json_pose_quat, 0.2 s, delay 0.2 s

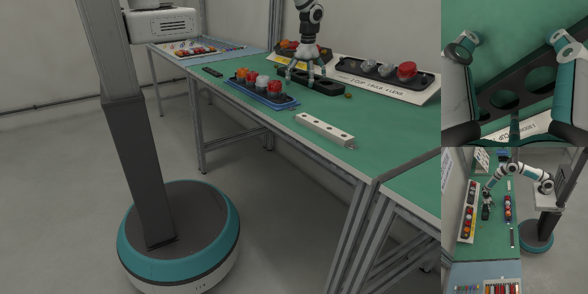R 658 -25 822, 0 0 -100, 100 0 0, 149, tips 0 -81 147, 78 -26 147, 49 67 147, -49 68 147, -78 -26 147. Base. Camera -92 -882 1167, 31 79 -53, 92 -40 -6
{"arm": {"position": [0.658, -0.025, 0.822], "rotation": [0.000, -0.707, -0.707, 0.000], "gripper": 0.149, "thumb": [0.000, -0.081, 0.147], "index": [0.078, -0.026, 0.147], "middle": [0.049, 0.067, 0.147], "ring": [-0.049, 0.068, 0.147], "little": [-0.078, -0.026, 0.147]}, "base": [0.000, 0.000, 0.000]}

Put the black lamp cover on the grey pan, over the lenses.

{"arm": {"gripper": 0.125, "thumb": [0.000, -0.073, 0.150], "index": [0.062, -0.020, 0.151], "middle": [0.038, 0.053, 0.150], "ring": [-0.039, 0.053, 0.150], "little": [-0.061, -0.020, 0.151]}}
